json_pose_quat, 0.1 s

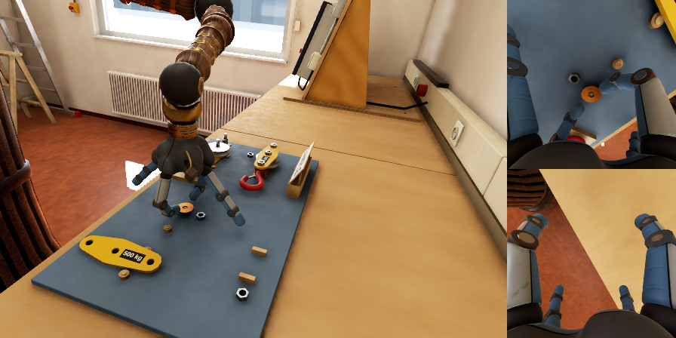R 353 -671 1252, 1 -1 -100, 17 -99 1, 195, tips 0 -110 179, 109 0 179, 0 109 179, -109 0 179. L 557 -30 991, 0 0 -100, -31 -95 0, 45, tips 0 32 162, 146 0 158, 0 -33 163, -146 0 157. Base. Camera 771 -603 1416, -9 88 -47, 99 15 8
{"right": {"position": [0.353, -0.671, 1.252], "rotation": [0.003, 0.996, 0.086, 0.004], "gripper": 0.195, "thumb": [0.000, -0.110, 0.179], "index": [0.109, 0.000, 0.179], "middle": [0.000, 0.109, 0.179], "ring": [-0.109, 0.000, 0.179]}, "left": {"position": [0.557, -0.030, 0.991], "rotation": [0.002, -0.988, 0.156, 0.001], "gripper": 0.045, "thumb": [0.000, 0.032, 0.162], "index": [0.146, 0.000, 0.158], "middle": [0.000, -0.033, 0.163], "ring": [-0.146, 0.000, 0.157]}, "base": [0.000, 0.000, 0.000]}

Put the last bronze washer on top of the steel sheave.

{"left": {"position": [0.557, -0.029, 0.981], "rotation": [0.002, -0.988, 0.154, 0.001], "index": [0.145, 0.000, 0.158], "ring": [-0.147, 0.000, 0.156]}}
